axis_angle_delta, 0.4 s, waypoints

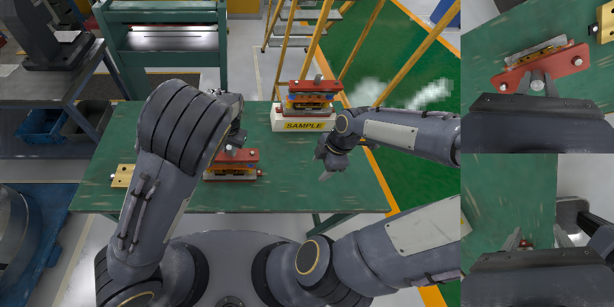R 363 -300 202, 0 1 -100, -100 0 0, 67. L 450 2 177, 0 0 -100, 44 90 0, 27. Base. Head 0 56. Camera 43 -2 767, 56 0 -83, 0 -100 0

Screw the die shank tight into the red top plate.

right rotation: -1.00 0.07 0.03 0.1
left position: 0.0 0.0 0.0; rotation: 0.00 0.00 -1.00 29.1; gripper: 0.0
base: 0.0 0.0 0.0
